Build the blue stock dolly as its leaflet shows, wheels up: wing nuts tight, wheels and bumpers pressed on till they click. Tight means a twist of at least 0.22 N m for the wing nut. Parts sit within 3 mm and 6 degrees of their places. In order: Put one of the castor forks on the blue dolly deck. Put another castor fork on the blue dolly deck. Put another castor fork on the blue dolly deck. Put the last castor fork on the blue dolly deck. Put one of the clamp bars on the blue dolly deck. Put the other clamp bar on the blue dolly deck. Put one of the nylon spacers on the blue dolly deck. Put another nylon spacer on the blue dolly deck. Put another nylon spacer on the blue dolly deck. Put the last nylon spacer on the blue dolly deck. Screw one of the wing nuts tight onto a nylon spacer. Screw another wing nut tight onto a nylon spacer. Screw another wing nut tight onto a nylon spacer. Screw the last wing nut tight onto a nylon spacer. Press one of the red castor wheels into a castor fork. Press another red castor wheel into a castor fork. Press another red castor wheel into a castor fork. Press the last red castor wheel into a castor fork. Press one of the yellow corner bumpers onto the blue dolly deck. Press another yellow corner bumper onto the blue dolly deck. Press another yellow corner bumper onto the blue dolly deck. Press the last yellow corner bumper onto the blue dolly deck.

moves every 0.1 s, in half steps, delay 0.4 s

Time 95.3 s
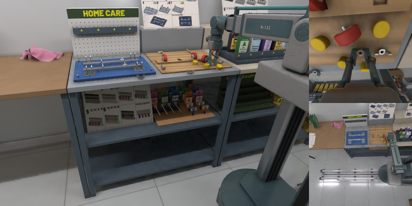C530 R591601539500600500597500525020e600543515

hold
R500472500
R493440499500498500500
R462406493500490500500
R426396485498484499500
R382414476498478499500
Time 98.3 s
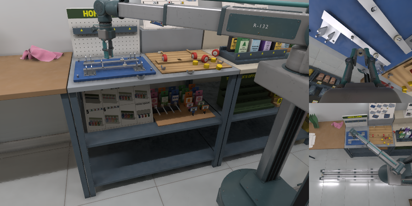C530 R441583509501600500552500586019e466527498

hold
R500502500
hold
hold
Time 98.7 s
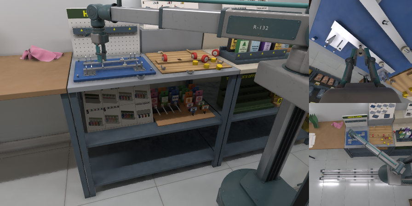C530 R435588507500600500549500587019e458531497

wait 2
R501500498
R501502498
R501506498
R501510498
R501512498
R500514500
R500514500
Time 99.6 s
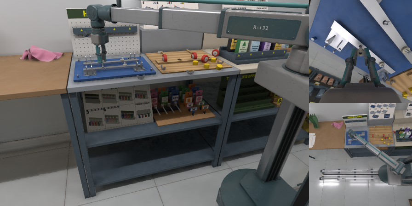C530 R435588507500600500549500587019e458532497

R500514500
R500516500
R500514500
R500512500
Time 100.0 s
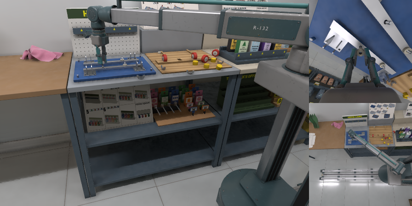C530 R435590507500600500549500587019e458533496

R500512500
R500512500
R500514500
R500514500
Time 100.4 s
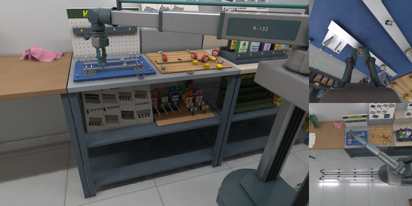C530 R435592507500600500549500587019e458535496

R500512500
R500508500
hold
hold
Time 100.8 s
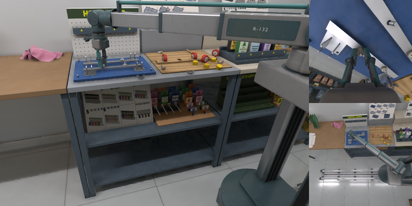C530 R435594507500600500549500587019e458537496

R500504500500500500516
hold
hold
hold
hold
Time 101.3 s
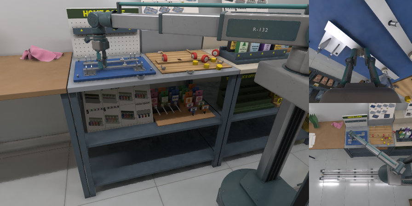C530 R435596507500600500549500587019e458538496

hold
hold
hold
R502476501
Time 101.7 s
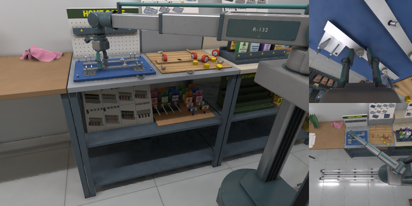C530 R435596507500600500549500587036e458538497

R508450509500496500505
R533430542500490500500
R565428576500482500500
R588448608500476500497
R603470624500472500500
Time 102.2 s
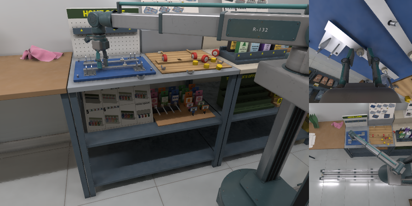C530 R435594507500600500549500587036e458538496

R610488629500472500500
R610496632500472500500
R611498633500470500500
R611500633501470498500
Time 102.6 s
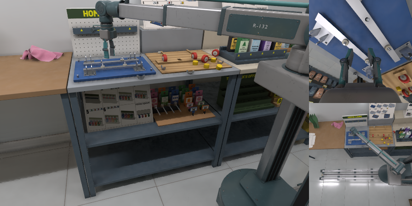C530 R446584520500600500540500592040e465528505

R611500633501470498500
R610500632501470498500
R610500632500470500500
R611500633500470500500
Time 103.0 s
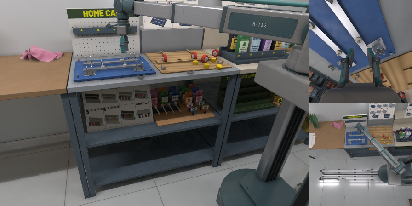C530 R464583542500600500524500597038e482527525

R611500633500472500500
R611502633501472498500
R610504632501470498500
R610512629501470498500
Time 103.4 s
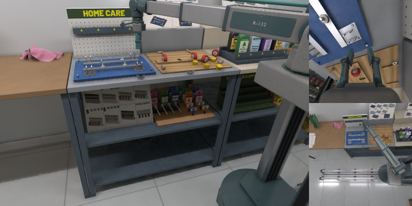C530 R482583564500600500506500600038e498527544

R597532617500472500500
R581554597500476500500
R552562564502484501500
R528558532503490500500
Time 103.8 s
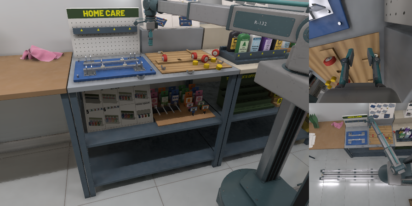C530 R500583587500600500489500599038e514527565

R510540510
R503524502
R500510500500500500500
R500504500
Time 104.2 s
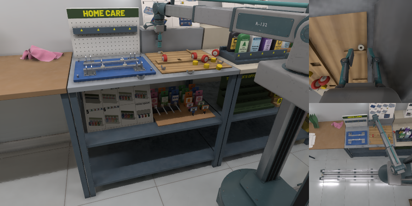C530 R513591602500600499477500597038e526533580

hold
hold
hold
R495512496
